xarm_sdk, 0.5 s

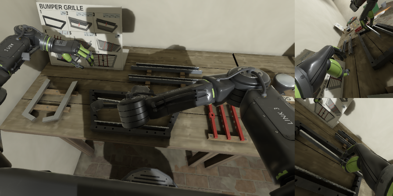R 379 75 84, 14 0 -99, 99 1 14, 0, tips 15 39 123, 23 53 125, 5 52 124, -10 42 56, -22 42 51. L 547 339 118, 6 -42 -91, -15 89 -42, 39, tips 15 -20 124, 24 -74 125, 7 -74 125, -10 -40 66, -22 -39 59. Base. Head 6 55. Camera 95 10 546, 57 6 -82, 11 -99 0
right.set_servo_cartesian([378.8, 75.1, 84.5, 171.9, -0.1, 90.5])
right.set_gripper_position(0)
right.move_thumb(15.2, 38.9, 123.2)
right.move_index(23.3, 52.7, 125.1)
right.move_middle(4.8, 52.2, 123.7)
right.move_ring(-10.3, 42.4, 55.9)
right.move_little(-21.9, 41.7, 50.5)
left.set_servo_cartesian([547.0, 339.5, 117.7, -155.1, -0.3, -170.6])
left.set_gripper_position(345)
left.move_thumb(15.1, -19.9, 124.4)
left.move_index(23.9, -73.9, 125.3)
left.move_middle(6.6, -73.8, 125.2)
left.move_ring(-10.1, -40.0, 66.3)
left.move_little(-21.6, -38.7, 59.3)
base.move(0.0, 0.0, 0.0)
head.move(6.1, 55.1)

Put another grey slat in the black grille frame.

right.set_servo_cartesian([345.4, 95.7, 58.7, 173.1, 0.1, 90.4])
right.move_thumb(19.2, 74.9, 103.2)
right.move_index(18.6, 33.7, 115.2)
right.move_middle(4.3, 36.5, 114.3)
right.move_ring(-10.4, 43.1, 55.8)
right.move_little(-21.3, 41.3, 50.7)
left.set_servo_cartesian([547.1, 339.2, 117.7, -155.1, -0.3, -170.6])
left.move_thumb(15.2, -19.9, 124.4)
left.move_index(23.8, -73.7, 125.0)
left.move_middle(6.8, -73.2, 125.4)
left.move_ring(-10.2, -39.9, 66.3)
left.move_little(-21.3, -38.7, 59.2)
base.move(0.0, -0.1, 0.0)
